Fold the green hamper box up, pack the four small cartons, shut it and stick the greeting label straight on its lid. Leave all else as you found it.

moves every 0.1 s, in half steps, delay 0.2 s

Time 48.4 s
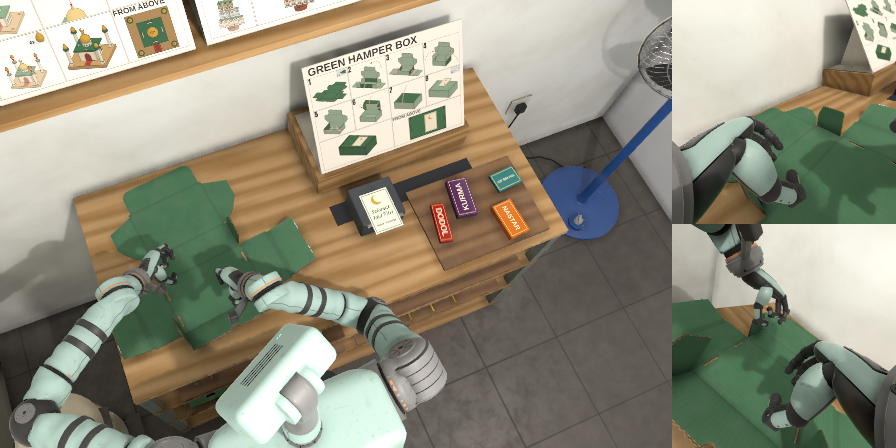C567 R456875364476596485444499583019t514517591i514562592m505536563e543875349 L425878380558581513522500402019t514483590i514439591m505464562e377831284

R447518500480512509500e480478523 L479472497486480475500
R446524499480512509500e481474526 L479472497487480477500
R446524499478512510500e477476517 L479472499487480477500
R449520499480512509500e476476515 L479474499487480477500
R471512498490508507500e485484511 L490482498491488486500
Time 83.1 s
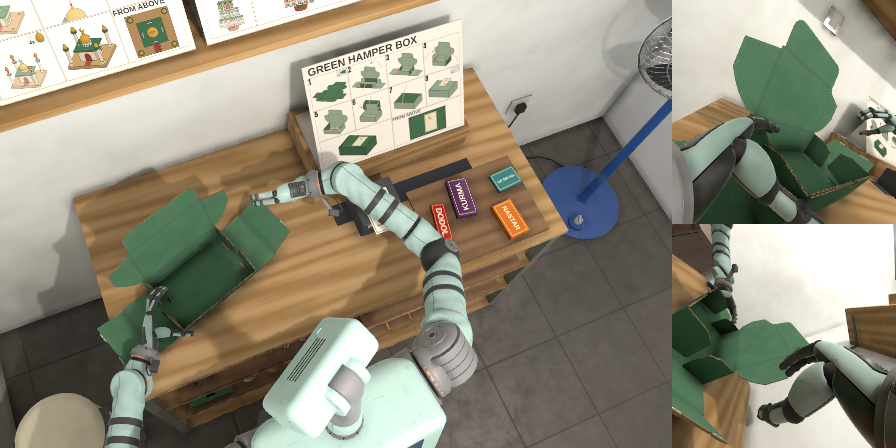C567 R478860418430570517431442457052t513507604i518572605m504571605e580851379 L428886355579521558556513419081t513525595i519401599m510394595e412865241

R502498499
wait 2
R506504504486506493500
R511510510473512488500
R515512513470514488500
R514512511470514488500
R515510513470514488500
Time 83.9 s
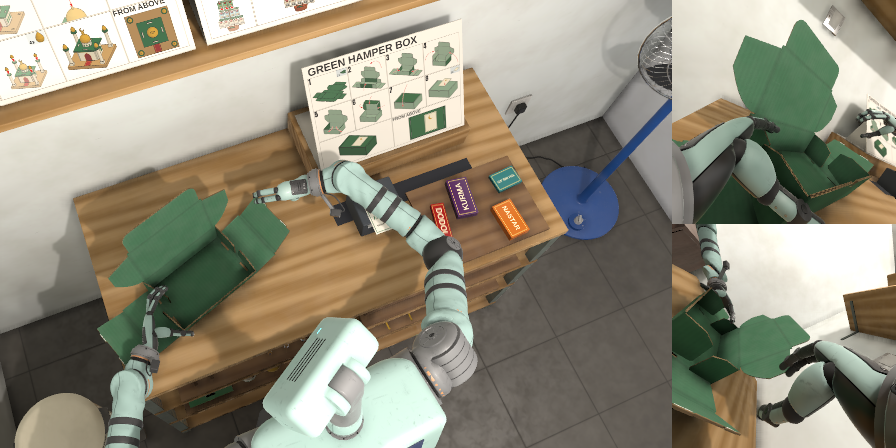C567 R480862419435575511426441469052t513507604i518572605m504571605e581850380 L428886355579521558556513419081t513525595i519401599m510394595e412865241

R515512513468514488500
R515512513468514488500
R512512512470514488500e503476512
R512512512469514486500
R515512513470514488500
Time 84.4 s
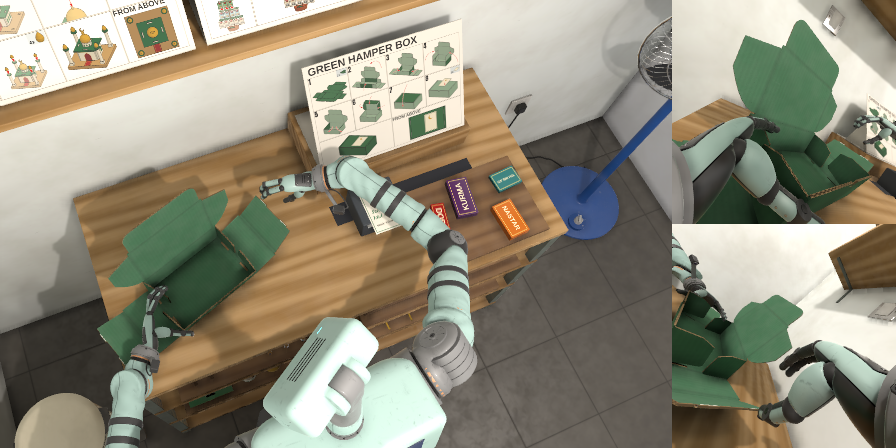C567 R484867422446584493416446500052t513507604i518572605m504571605e584844382 L428886355579521558556513419081t513525595i519401599m510394595e412865241

R511522510470514488500
R507528506470514488500
R506532504470514488500
R506532504470514488500
R506532504470514488500
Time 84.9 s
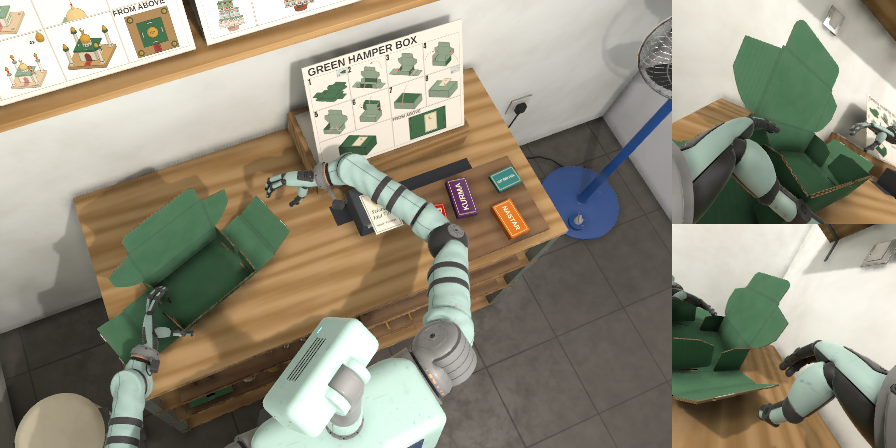C567 R487873424453585476412458523052t513507604i518572605m504571605e583841384 L428886356579521558556513419081t513525595i519401599m510394595e412865241

R504532505470514488500
R504534503470514488500
R503536501469514486500
R497538495469514486500
R490538487473512488500
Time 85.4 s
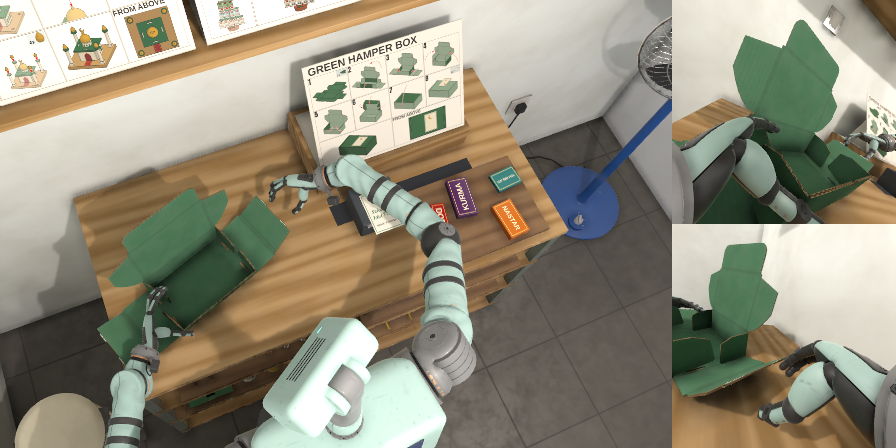C567 R489883425459580457413479545052t513507604i518572605m504571605e579841384 L428886356579521558556513419081t513525595i519401599m510394595e412865241

R475526474488504499500
R463512464504494509500
R471500471514488516500e492516493
R484488485520486519500e496514491
R489484490522484523500e495520489
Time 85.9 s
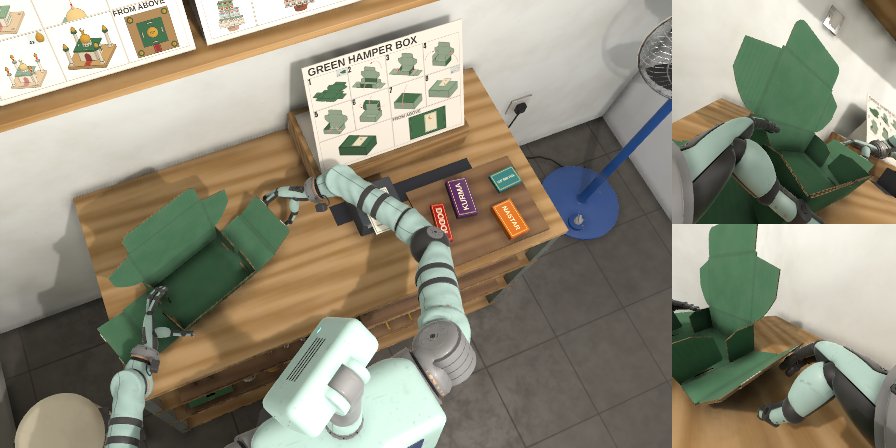C567 R482890419459575448414486549052t513507604i518572605m504571605e573845383 L428886355579521558556513419081t513525595i519401599m510394595e412865241

R487484491524484522500e490522489
R488484492524484522500
R488484492524486522500
R487484491526486519500
R487484491529486515500
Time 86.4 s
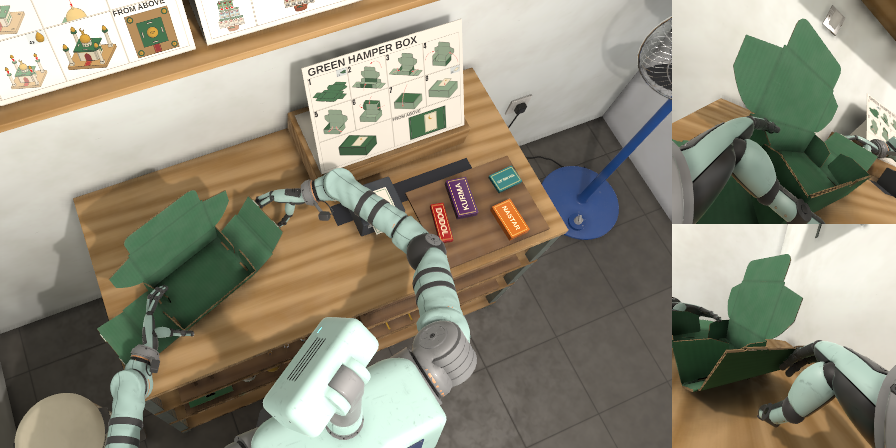C567 R478886417449576460414457528052t513507604i518572605m504571605e572851380 L428886356579521558556513419081t513525595i519401599m510395596e412865241

R488484492530486512500
R487484491529488511500
R485484492531488510500
R485484492533486509500
R485484492532486507500
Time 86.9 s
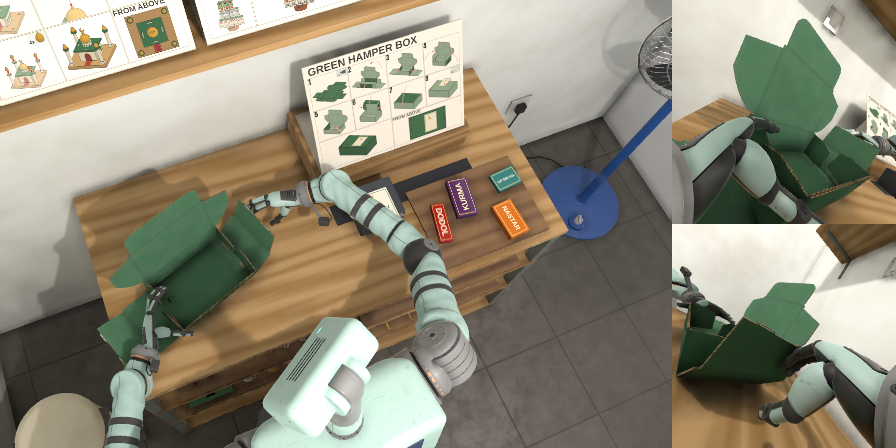C567 R475883415444579474418443505052t513507604i517571605m504571605e570853379 L428886356579521558556513419081t513525595i519401599m510395596e412865241

R485482492531486505500
R485482492531484505500
R484484490531484505500i501502499e489490505
R484484490531484505500
R484484490530484508500
